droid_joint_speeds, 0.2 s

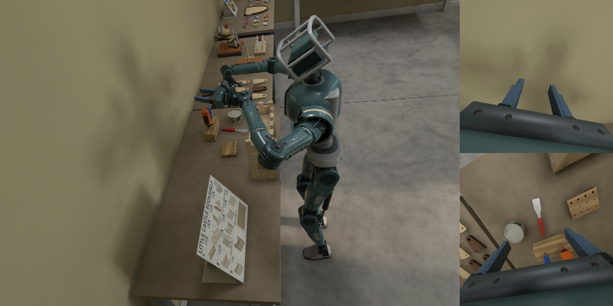R joints 62 56 -53 89 74 -103 37, 494 -362 246, 1 0 -100, 19 98 0, 110. L joints 121 56 -90 126 31 -58 80, 521 149 642, 97 -25 6, -25 -97 0, 50. Torso joints 496. Base. Camera 144 1301 1386, 19 -71 -68, -98 -10 -17

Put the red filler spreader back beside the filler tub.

done
